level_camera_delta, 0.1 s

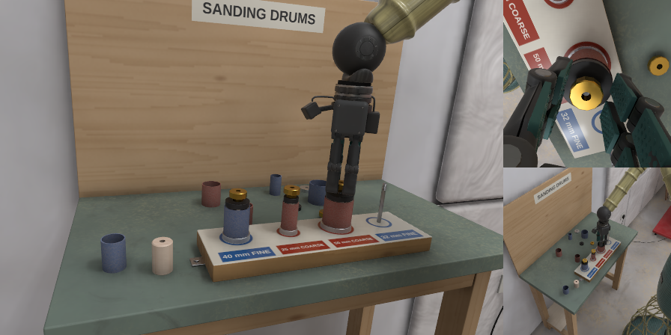R 178 196 649, 0 100 0, 29 0 96, 40. Camera 1180, 1 27 96, 100 -5 0

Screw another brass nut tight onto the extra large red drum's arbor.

R500500499500449500500
